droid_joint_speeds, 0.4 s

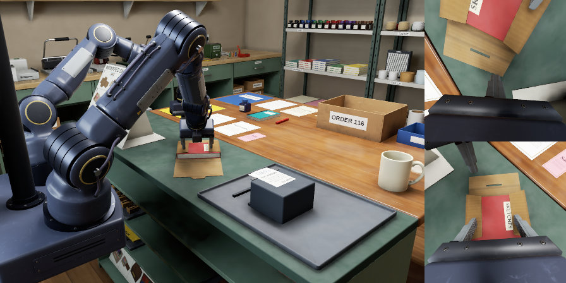R joints -12 49 11 97 -21 14 -22, 539 52 39, 33 48 -82, 82 -57 0, 84. L joints 4 51 16 71 -41 69 -81, 584 201 44, -1 10 -100, -96 27 4, 0. Torso joints 451. Base. Camera -141 -934 481, 57 75 -34, 79 -61 -2

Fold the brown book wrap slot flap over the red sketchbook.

[0.00, 0.00, 0.00, 0.00, 0.00, 0.00, 0.00, 0.23, 0.08, 0.00, 0.01, 0.17, -0.28, -0.33, -0.50, 1.00, 0.000, 0.000, 0.000, 0.000]
